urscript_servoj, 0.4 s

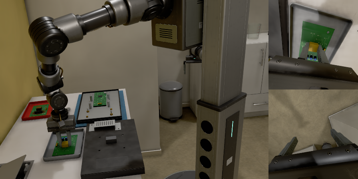R joints 11 10 27 86 20 -101 0, 425 -503 25, 0 0 -100, 74 68 0, 110. L joints 51 80 -107 95 -35 -10 66, 264 586 21, 0 0 -100, 57 82 0, 27. Torso joints 831. Base. Camera -702 972 645, 72 -59 -37, -65 -76 -6
servoj([0.1879, 0.1701, 0.4651, 1.5073, 0.3461, -1.7633, -0.0012]) # right
rq_move(0) # right
servoj([0.8931, 1.3928, -1.8739, 1.6517, -0.6092, -0.1765, 1.1462]) # left
rq_move(193) # left
set_torso([0.831])
set_base([0.000, 0.000, 0.0000])

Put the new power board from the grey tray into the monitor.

servoj([0.1879, 0.1697, 0.4672, 1.5070, 0.3458, -1.7628, -0.0029]) # right
servoj([0.9507, 1.4629, -1.8343, 1.7470, -0.7103, -0.1965, 1.1098]) # left
rq_move(254) # left
set_base([0.000, 0.000, 0.0003])
